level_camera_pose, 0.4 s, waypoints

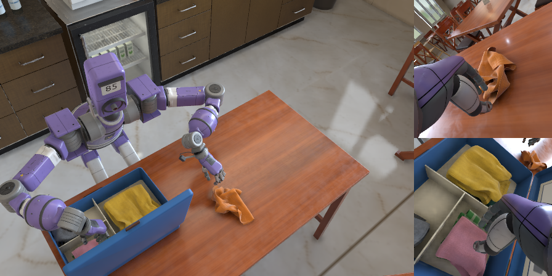R -397 1359 621, -27 94 -20, 75 34 57, 30, tips 15 24 124, 21 69 125, 4 69 125, -13 70 122. L 71 1417 938, 7 100 -5, -84 9 54, 24, tips 15 -27 124, 21 -66 125, 4 -66 125, -13 -67 122. Base. Camera 1486, 3 77 64, 100 -3 0
R401840405473594480575534557030t500500500i500500500m500500500r500500500 L518854485507600495416509554024t500500500i500500500m500500500r500500500 B500500500

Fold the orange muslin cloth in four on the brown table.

Rm500500499 L518866484509600497406509534023r500499500
